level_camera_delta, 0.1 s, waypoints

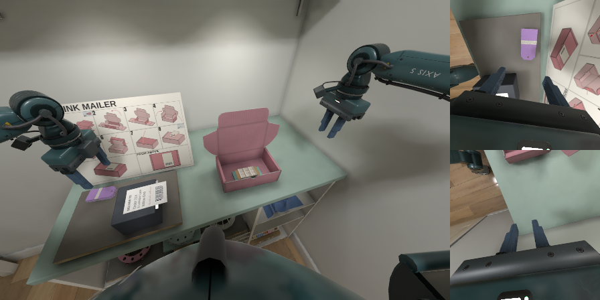R 341 293 411, 0 100 0, -26 0 97, 30. L -384 355 283, 0 100 0, -1 0 100, 78. Base. Camera 495, 0 68 73, 100 0 0

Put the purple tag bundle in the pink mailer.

R501500500500500501500 L454528497500479501495 B500500500
